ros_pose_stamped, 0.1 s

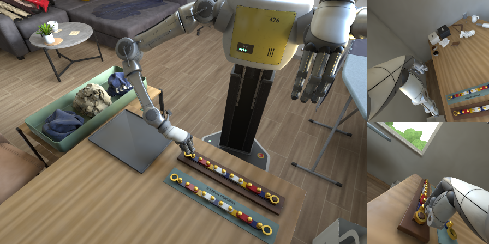R 471 -159 58, 6 43 -90, 21 88 43, 0, tips 22 47 87, 18 53 135, 6 47 80, -10 43 71. L 579 128 583, 0 0 -100, -100 0 0, 104, tips 9 10 133, 25 -112 135, 6 -113 135, -11 -113 131. Base. Camera 1056 45 863, -66 -27 -71, -37 93 -1
right_pose: {position: {x: 0.4708, y: -0.1585, z: 0.0578}, orientation: {x: 0.110, y: 0.969, z: 0.223, w: 0.006}}
right_gripper: {position: 0.0000}
right_thumb: {thumb_x: 0.0224, thumb_y: 0.0474, thumb_z: 0.0871}
right_index: {index_x: 0.0183, index_y: 0.0534, index_z: 0.1350}
right_middle: {middle_x: 0.0062, middle_y: 0.0470, middle_z: 0.0802}
right_ring: {ring_x: -0.0105, ring_y: 0.0431, ring_z: 0.0715}
left_pose: {position: {x: 0.5790, y: 0.1281, z: 0.5829}, orientation: {x: -0.707, y: 0.707, z: 0.000, w: 0.000}}
left_gripper: {position: 0.1037}
left_thumb: {thumb_x: 0.0088, thumb_y: 0.0100, thumb_z: 0.1331}
left_index: {index_x: 0.0249, index_y: -0.1124, index_z: 0.1349}
left_middle: {middle_x: 0.0065, middle_y: -0.1126, middle_z: 0.1353}
left_ring: {ring_x: -0.0113, ring_y: -0.1132, ring_z: 0.1313}
base: {forward: 0.0000, left: 0.0000, turn_left: 0.000}

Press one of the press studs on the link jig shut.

right_pose: {position: {x: 0.4704, y: -0.1609, z: 0.0417}, orientation: {x: 0.111, y: 0.969, z: 0.219, w: 0.006}}
right_thumb: {thumb_x: 0.0228, thumb_y: 0.0473, thumb_z: 0.0871}
right_index: {index_x: 0.0186, index_y: 0.0516, index_z: 0.1345}
right_middle: {middle_x: 0.0062, middle_y: 0.0470, middle_z: 0.0801}
right_ring: {ring_x: -0.0105, ring_y: 0.0440, ring_z: 0.0720}
left_pose: {position: {x: 0.5797, y: 0.1280, z: 0.5824}, orientation: {x: -0.707, y: 0.707, z: 0.000, w: -0.001}}
